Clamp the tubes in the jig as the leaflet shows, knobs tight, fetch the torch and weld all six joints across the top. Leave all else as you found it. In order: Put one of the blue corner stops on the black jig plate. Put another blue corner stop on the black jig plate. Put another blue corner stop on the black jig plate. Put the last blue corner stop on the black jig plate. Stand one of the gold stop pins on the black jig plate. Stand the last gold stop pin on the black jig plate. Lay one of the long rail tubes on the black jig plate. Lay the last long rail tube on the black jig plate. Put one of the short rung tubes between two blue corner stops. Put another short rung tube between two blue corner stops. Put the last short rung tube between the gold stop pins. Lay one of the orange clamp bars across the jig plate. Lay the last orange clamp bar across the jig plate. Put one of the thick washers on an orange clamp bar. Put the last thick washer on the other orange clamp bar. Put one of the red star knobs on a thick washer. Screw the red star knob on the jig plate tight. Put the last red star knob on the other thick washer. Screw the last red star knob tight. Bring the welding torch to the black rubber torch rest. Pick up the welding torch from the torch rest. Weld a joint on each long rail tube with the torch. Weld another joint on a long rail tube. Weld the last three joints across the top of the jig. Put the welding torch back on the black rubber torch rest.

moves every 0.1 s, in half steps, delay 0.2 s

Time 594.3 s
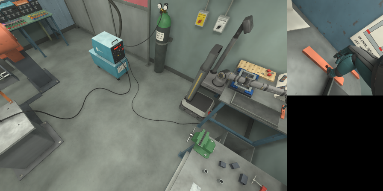C556 R849778392504600497580495440049t514509605i515579607m503563602e768748459

Rt500495499
hold
R500500500t499505501i500497501m500497500
R500512500t500512501i500490501m500490500
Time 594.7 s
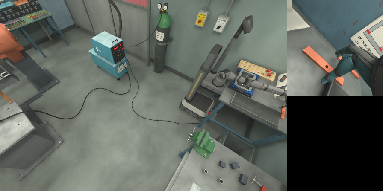C556 R849778392504600497580495440080t513490603i518589604m503589605e768748459

R502524501500498500500t500513501i500488501m500488500
R501524498t500511500i500489500m500488500
Rt500509499i500491499m500488500
R500506500t500510500i500490500m500488500
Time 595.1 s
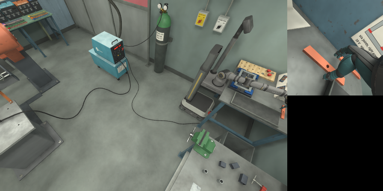C556 R850780392504600497580495440062t513503605i518576606m503578605e767748458

R500502500t500502500i500497500m500496500
Rt500509500i500495500m500497500
Rt500501500i500498500m500498500
Rt500504500i500495500m500495500
